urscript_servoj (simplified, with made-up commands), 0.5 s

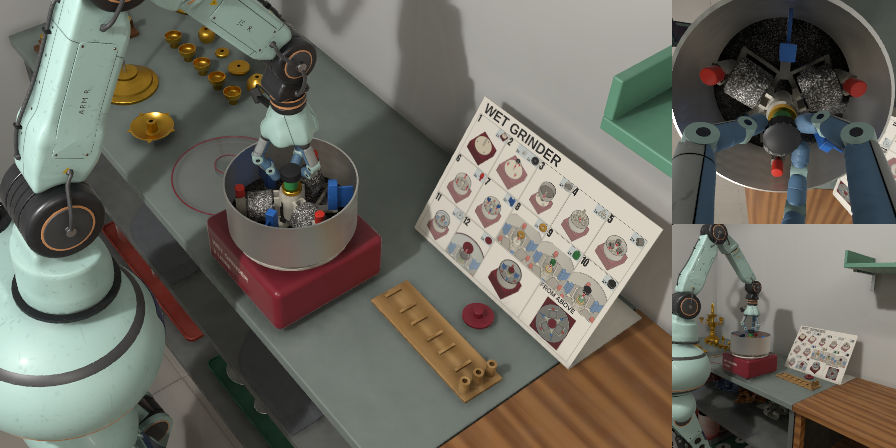R joints 3 13 122 0 40 24, 392 -21 251, 0 0 -100, 89 -45 0, 32, tips 0 -27 145, 21 9 144, -4 22 141. Torso joints 312. Base. Camera -258 -1009 1365, 41 55 -73, 80 -60 0
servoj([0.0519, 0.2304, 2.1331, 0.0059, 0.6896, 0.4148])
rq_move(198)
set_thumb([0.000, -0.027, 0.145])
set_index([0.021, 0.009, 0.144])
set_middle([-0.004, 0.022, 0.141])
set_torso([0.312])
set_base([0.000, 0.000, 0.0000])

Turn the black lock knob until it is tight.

servoj([0.0513, 0.2245, 2.1416, 0.0057, 0.6834, 0.5347])
rq_move(233)
set_thumb([0.000, -0.003, 0.134])
set_index([-0.007, -0.005, 0.127])
set_middle([0.013, -0.006, 0.125])
